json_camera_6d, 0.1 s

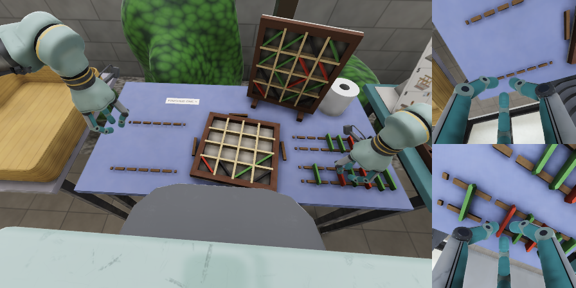R 423 88 597, -1 54 84, 100 8 -4, 21, tips 0 -18 147, 16 10 146, -16 9 146. L -299 -59 541, 0 54 84, 99 -12 7, 21, tips 0 18 147, 17 -9 147, -16 -9 147. Base. Camera 599, 0 -54 -84
{"right": {"position": [0.423, 0.088, 0.597], "rotation": [0.093, -0.837, 0.540, 0.996, 0.084, -0.043], "gripper": 0.021, "thumb": [0.000, -0.018, 0.147], "index": [0.016, 0.010, 0.146], "middle": [-0.016, 0.009, 0.146]}, "left": {"position": [-0.299, -0.059, 0.541], "rotation": [-0.141, -0.831, 0.537, 0.990, -0.120, 0.074], "gripper": 0.021, "thumb": [0.000, 0.018, 0.147], "index": [0.017, -0.009, 0.147], "middle": [-0.016, -0.009, 0.147]}, "base": [0.000, 0.000, 0.000]}

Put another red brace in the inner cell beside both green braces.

{"right": {"position": [0.429, 0.090, 0.599], "rotation": [0.076, -0.838, 0.540, 0.997, 0.066, -0.037], "gripper": 0.021, "thumb": [0.000, -0.018, 0.147], "index": [0.016, 0.010, 0.146], "middle": [-0.016, 0.009, 0.146]}, "left": {"position": [-0.300, -0.059, 0.541], "rotation": [-0.141, -0.831, 0.538, 0.990, -0.121, 0.074], "gripper": 0.021, "thumb": [0.000, 0.018, 0.147], "index": [0.016, -0.009, 0.147], "middle": [-0.016, -0.009, 0.147]}, "base": [0.000, 0.000, 0.000]}
